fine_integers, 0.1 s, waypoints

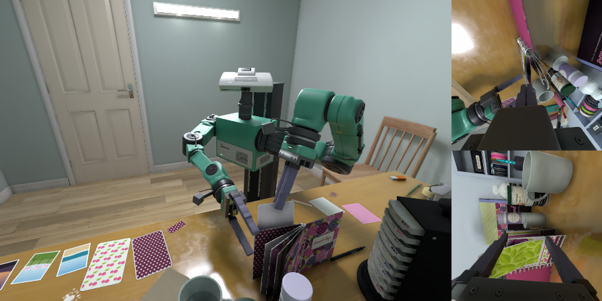R 488 392 112, 35 90 -27, -15 -23 -96, 80. L 430 420 199, 40 -3 -91, 54 82 21, 0. Camera 788 608 482, -66 -66 -37, -71 71 0
48789,39241,11237,-18049,3876,-2195,8000,42965,42036,19919,8303,26047,1324,40

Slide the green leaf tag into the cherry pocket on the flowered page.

48790,39290,10882,-18088,3941,-2131,8000,42992,42068,19920,8272,25969,1280,0
